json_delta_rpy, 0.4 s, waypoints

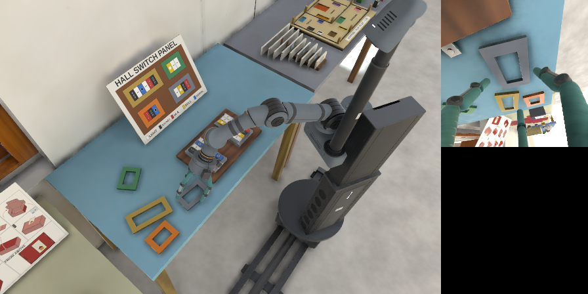R 22 797 993, -20 49 -85, -64 -72 -26, 111. Base. Camera -592 906 2219, 53 -22 -82, -36 -93 1

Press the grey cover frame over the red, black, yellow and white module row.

{"arm": {"position": {"x": -0.7, "y": -0.8, "z": -4.1}}, "base": {"forward": -0.1, "left": 0.0, "turn_left": 0.0}}
